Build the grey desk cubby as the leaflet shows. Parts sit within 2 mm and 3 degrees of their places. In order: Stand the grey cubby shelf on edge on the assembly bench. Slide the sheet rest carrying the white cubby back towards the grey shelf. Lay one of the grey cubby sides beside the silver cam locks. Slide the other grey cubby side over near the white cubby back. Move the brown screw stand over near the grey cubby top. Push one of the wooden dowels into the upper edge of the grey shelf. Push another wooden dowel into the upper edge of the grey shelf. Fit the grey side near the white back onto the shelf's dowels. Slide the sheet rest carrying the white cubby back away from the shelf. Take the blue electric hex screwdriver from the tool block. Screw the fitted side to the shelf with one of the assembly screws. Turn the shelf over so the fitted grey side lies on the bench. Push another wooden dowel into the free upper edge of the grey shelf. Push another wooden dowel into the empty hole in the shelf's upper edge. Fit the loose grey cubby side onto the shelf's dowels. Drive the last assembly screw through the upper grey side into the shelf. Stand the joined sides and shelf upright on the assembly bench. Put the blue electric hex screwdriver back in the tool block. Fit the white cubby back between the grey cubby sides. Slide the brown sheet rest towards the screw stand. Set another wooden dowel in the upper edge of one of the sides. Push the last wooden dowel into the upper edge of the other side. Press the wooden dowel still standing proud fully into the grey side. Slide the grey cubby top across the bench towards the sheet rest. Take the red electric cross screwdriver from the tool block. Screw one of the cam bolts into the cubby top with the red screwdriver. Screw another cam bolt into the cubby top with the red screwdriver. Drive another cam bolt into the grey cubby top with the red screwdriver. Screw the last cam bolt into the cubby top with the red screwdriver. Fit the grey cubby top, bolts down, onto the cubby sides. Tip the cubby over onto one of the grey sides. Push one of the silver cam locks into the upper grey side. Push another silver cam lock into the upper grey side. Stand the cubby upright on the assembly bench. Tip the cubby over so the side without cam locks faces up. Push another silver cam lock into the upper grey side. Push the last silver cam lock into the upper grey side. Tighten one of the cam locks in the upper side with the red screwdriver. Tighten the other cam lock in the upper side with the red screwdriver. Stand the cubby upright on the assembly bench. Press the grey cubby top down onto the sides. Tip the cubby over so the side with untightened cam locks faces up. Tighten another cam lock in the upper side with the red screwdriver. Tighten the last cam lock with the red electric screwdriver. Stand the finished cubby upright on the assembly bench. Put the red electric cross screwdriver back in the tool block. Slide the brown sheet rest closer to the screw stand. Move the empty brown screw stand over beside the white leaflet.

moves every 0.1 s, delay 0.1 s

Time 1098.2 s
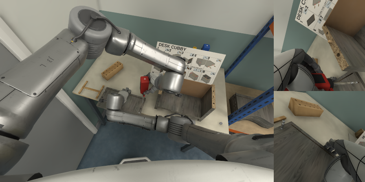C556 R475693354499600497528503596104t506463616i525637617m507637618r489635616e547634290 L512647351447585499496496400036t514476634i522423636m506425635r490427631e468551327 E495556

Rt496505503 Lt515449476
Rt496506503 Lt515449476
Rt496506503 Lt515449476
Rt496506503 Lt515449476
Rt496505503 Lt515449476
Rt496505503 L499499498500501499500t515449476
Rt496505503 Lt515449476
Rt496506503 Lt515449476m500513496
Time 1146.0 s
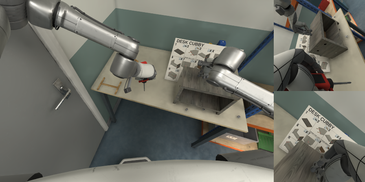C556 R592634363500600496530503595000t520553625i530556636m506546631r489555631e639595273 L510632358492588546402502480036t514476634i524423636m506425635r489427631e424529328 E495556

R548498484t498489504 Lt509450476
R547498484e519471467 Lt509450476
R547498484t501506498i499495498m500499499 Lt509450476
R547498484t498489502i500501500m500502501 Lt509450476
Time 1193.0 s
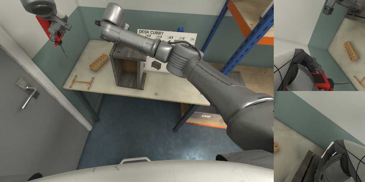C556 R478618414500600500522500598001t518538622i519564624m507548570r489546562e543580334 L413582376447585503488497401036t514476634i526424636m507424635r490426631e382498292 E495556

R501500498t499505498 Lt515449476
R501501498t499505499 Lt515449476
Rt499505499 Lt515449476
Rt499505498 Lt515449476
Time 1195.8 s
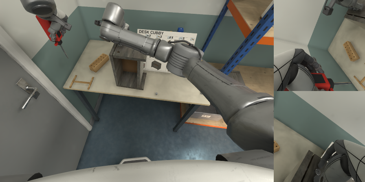C556 R478617414500600500521500598010t517532622i518570624m507547578r489544571e543580334 L413582376447585503488497401036t514476634i526424636m507424635r490426631e382498292 E495556

R502494498i500499500 Lt515449476
Lt515449476
Lt515449476
Lt515449476
Lt515449476
Rt501503500i501496500 Lt515449476
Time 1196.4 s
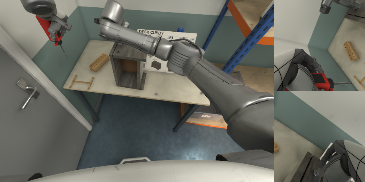C556 R478616414500600500522500598010t517532622i518570624m507546579r489544571e543578335 L413582376447585503488497401036t514476634i526424636m507424635r490426631e382498292 E495556

R502498499t501505500i501494500 Lt515449476
R502497500 Lt515449476
Rt501505500i501494500 Lt515449476
Rt501505500i501494500 Lt515449476
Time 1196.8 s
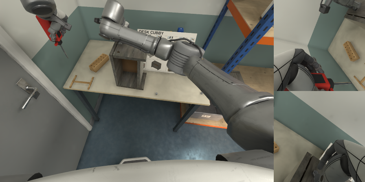C556 R478615415500600500522500598003t517536622i519564624m507546580r489544571e543578335 L413582376447585503488497401036t514476634i526424636m507424635r490426631e382498292 E495556

R501500498t501505500i501494500 Lt515449476
Rt501505500i500494499 Lt515449476
R501501498t501505500 Lt515449476
R501502498t501504500 Lt515449476
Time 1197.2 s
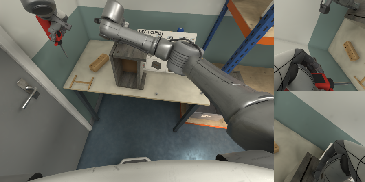C556 R478616415500600500522500598000t518542622i520557624m507547580r489544571e543578335 L413582376447585503488497401036t514476634i526424636m507424635r490426631e382498292 E495556

R502504498t500503499i500497499r500500499 Lt515449476
R502504498i501496498m500500498r500500497 Lt515449476
R502505498m500500497 Lt515449476
R501504498m500500497r500500497 Lt515449476
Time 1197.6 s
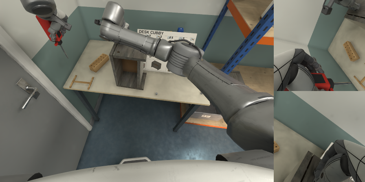C556 R478617415500600500522500598000t519544622i520556624m507547578r489544569e543579335 L413582376447585503488497401036t514476634i526424636m507424635r490426631e382498292 E495556

R501503498t500503499m500500497r500501497 Lt515449476
R501502498m500500497 Lt515449476
R501502498m500501498 Lt515449476
R501503498r500500499 Lt515449476
Rt500505498i500495498m500501498r500500499 Lt515449476
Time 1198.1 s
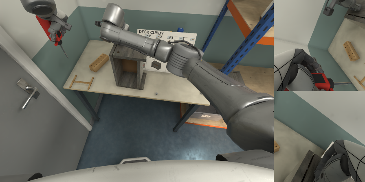C556 R478619415500600500522500598000t518543622i520556623m507547574r489545566e543580335 L413582376447585503488497401036t514476634i526424636m507424635r490426631e382498293 E495556

Rm500500497r500500498 Lt515449476
Rr500501497 Lt515449476
R501503498t500505499i501495499m500500498 Lt515449476
Rm500501498 Lt515449476
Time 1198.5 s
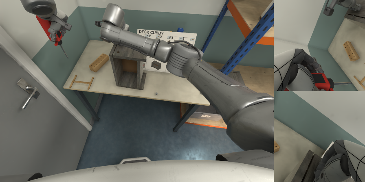C556 R478619415500600500522500598000t519544622i520555623m507547571r489545563e543580335 L413582376447585503488497401036t514476634i526424636m507424635r490426631e382498293 E495556

Lt515449476
Rr500500499 Lt515449476
Lt515449476
R503497498t500503499i500497499m500499501r500500501 Lt515449476
R507485497t499497499i499505500m499500502r500499504 Lt515449476
R511475496t498490500i498512500m499499507r500499506 Lt515449476
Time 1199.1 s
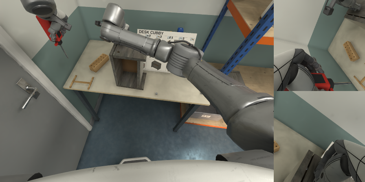C556 R478618415500600500522500598000t518543622i520556624m507548570r489546563e543580335 L413582376447585503488497401036t514476634i526424636m507424635r490426631e382498293 E495556

R513471495t498488500i498514500m500499505r500499506 Lt515449476
R511478495m500500503r500499506 Lt515449476
R507488497m500500502 Lt515449476
Rm500500502 Lt515449476
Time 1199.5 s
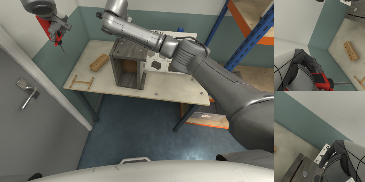C556 R482608414500600500522500598010t517532622i518570623m507547576r489544570e548577336 L413582376447585503488497401036t514476634i526424636m507424635r490426631e382498292 E495556

Rt500499500m500500502 Lt515449476
Rm500500502 Lt515449476
Rm500500502 Lt515449476
R504498497m500500502 Lt515449476
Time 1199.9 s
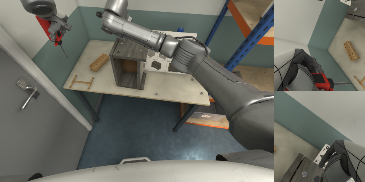C556 R482609414500600500522500598012t516531622i518571624m507547578r489544571e548577336 L413582376447585503488496401036t514476634i526424636m507424635r490426631e383498292 E495556

R516495493500495502500m500500502e521501502 Lt515449476
R530491488499490503500 Lt515449476
R544487483499485503500 Lt515449476
R550485480498482504500 Lt515449476
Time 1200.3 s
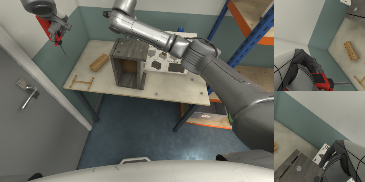C556 R490606411498600499512501599012t516531622i518571624m507547580r489544571e557578336 L413582376447585503488497401036t514476634i526424636m507424635r490426631e383498292 E495556

R552485480498481504500 Lt515449476
R551486479498481504500 Lt515449476
R550491478499481502500e559500483 Lt515449476
R549500477500481500500 Lt515449476
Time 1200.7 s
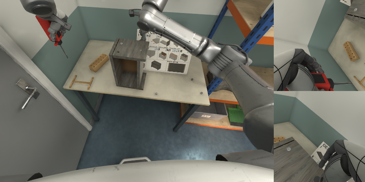C556 R509601403494600497486502599012t516531622i518571624m507547580r489544571e582582332 L413582376447585503488497401036t514476634i526424636m507424635r490426631e382498292 E495556

R544514476502482496500 Lt515449476
R539526476504483493500 Lt515449476
R532536476506485491500 Lt515449476
R526542478508487490500 Lt515449476
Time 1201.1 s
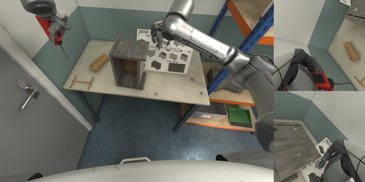C556 R527608394501600501462500592012t516531622i518571624m507547580r489544571e604584322 L413582376447585503488497401036t514476634i526424636m507424635r490426631e382498292 E495556

R523546478508487490500 Lt515449476
R520547479506486491500 Lt515449476
R516550481504485494500 Lt515449476
R512551484501485497500 Lt515449476
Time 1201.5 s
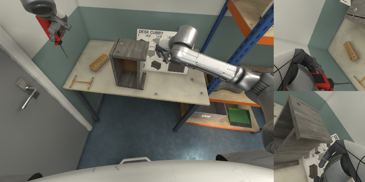C556 R536627386513598512444497583012t516531622i518571624m507547580r489544571e615591310 L413582376447585503488497401036t514476634i526424636m507424635r490426631e382498293 E495556

R507553486498484500500 Lt515449476
R503552489496483503500e506505490 Lt515449476
R500553490494483504500 Lt515449476
R499552491493483505500 Lt515449476
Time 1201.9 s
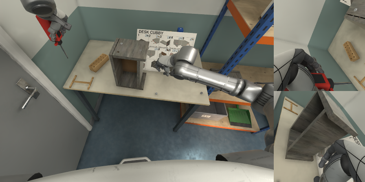C556 R538649382509599512426499568012t516531622i518571624m507547580r489544571e620596302 L413582376447585503488497401036t514476634i526424636m507424635r490426631e382498293 E495556

R498552491493483505500 Lt515449476
R498549492493484505500 Lt515449476
R498543493494487504500 Lt515449476
R499536495496491503500 Lt515449476
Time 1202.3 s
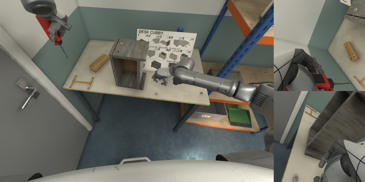C556 R537671378501600503413500549012t516531622i518571624m507547580r489544571e618597304 L413582376447585503488497401036t514476634i526424636m507424635r490426631e382498293 E495556

R499529496498495501500 Lt515449476
R500521498 Lt515449476
R500511498500499500500 Lt515449476
Lt515449476
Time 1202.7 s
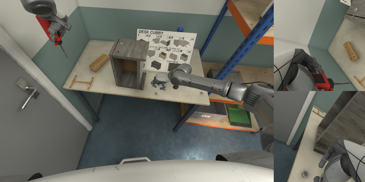C556 R537683377500600500410500543012t516531622i518571624m507547580r489544571e614599306 L413582376447585503488497401036t514476634i526424636m507424635r490426631e382498292 E495556

Lt515449476
Lt515449476
R500499499 Lt515449476
Lt515449476
R499499500 Lt515449476
Lt515449476
Lt515449476
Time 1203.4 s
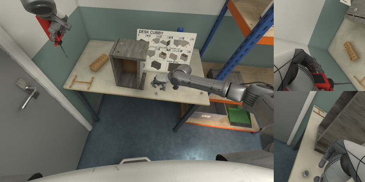C556 R537683377500600500409500542012t516531622i518571624m507547580r489544571e614600306 L413582376447585503488497401036t514476634i526424636m507424635r490426631e382498293 E495556

Lt515449476
Lt515449476
Lt515449476
R499504495 Lt515449476
R497513490 Lt515449476
R496518487 Lt515449476
R496517489 Lt515449476
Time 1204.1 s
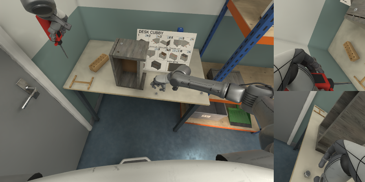C556 R537685376500600500409500542012t516531622i518571624m507547580r489544571e613601305 L413582376447585503488497401036t514476634i526424636m507424635r490426631e382498293 E495556

R498513493500500500500 Lt515449476
R500512496 Lt515449476
R500508498 Lt515449476
Lt515449476
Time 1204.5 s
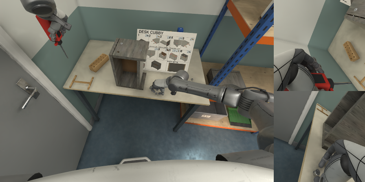C556 R536692373500600500409500543012t516531622i518571624m507547580r489544571e611605303 L413582376447585503488497401036t514476634i526424636m507424635r490426631e382498293 E495556

Lt515449476
R500499499 Lt515449476
Lt515449476
Rt500503500i500497500 Lt515449476r500509497
Rt501505500i501495500 Lt515449476
Lt515449476
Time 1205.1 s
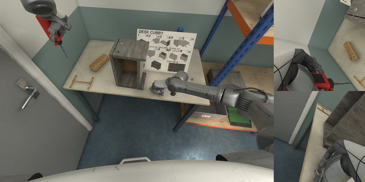C556 R535693373500600500409500542011t516531622i518570624m507547580r489544571e611605303 L413582376447585503488497401036t514476634i526424636m507424635r490426631e382498293 E495556

Rt501505500i501495500 Lt515449476r500508498
Rt501505500i500495500 Lt515449476
Rt501505500i500495500 Lt515449476
Rt500501499i500499499 Lt515449476
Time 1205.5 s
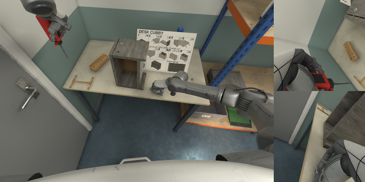C556 R535693373500600500409500542003t517537622i519565624m507547580r489544571e611605303 L413582376447585503488497401036t514476634i526424636m507425635r490426631e382498293 E495556

Rt500503498i501496497m500500498r500500498 Lt515449476
Rt500504498i501495497m500500496r500500497 Lt515449476
Rt500505499r500500497 Lt515449476
Rt500505499m500500497r500500497 Lt515449476
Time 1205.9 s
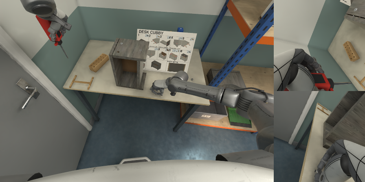C556 R535693373500600500409500542002t518537622i519564623m507547578r489544570e611605303 L413582376447585503488497401036t514476634i526424636m507425635r490426631e382498293 E495556

Rt500505499m500500497r500500497 Lt515449476
Rt500504499m500500497r500500497 Lt515449476
R500497499t500504499m500500497r500500497 Lt515449476
R500493499t500504499m500500497r500501497 Lt515449476
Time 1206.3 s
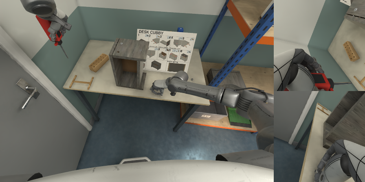C556 R535693373500600500409500542001t518538622i519564623m507547574r489544566e611605303 L413582376447585503488497401036t514476634i526424636m507425635r490426631e382498293 E495556

R500490499 Lt515449476
R500488498t500504499m500501497r500501498 Lt515449476
R500485498 Lt515449476
R501480499 Lt515449476
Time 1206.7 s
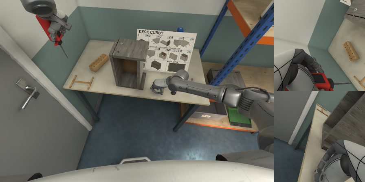C556 R535690373500600500409500542002t518538622i519564623m507547571r489545563e612604303 L413582376447585503488496401036t514476634i526424636m507425635r490426631e382498293 E495556

R501473500499501500500 Lt515449476
R502467500498503501500 Lt515449476
R504459501498507502500 Lt515449476
R505452501496510502500 Lt515449476
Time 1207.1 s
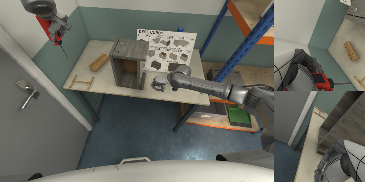C556 R536680373499600499410500544002t518538622i519564623m507548570r489545562e616600303 L413582376447585503488496401036t514476634i526424636m507425635r490426631e382498293 E495556

R506445502495512503500 Lt515449476
R507442503495513503500 Lt515449476
R507443503495513503500 Lt515449476
R507443503495513503500 Lt515449476
